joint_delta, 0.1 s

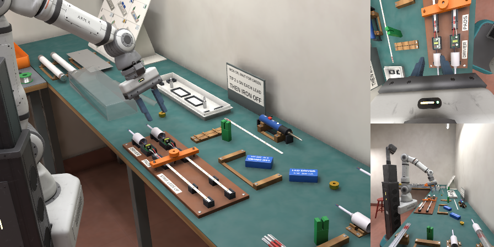R joints 62 -4 131 -29 42 -66, 171 -370 99, -18 -36 -91, -43 87 -26, 40. Torso joints 305. Base. Camera -1293 -430 761, 90 -1 -43, -5 -100 -8

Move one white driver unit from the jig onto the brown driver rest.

R498510514481475525500
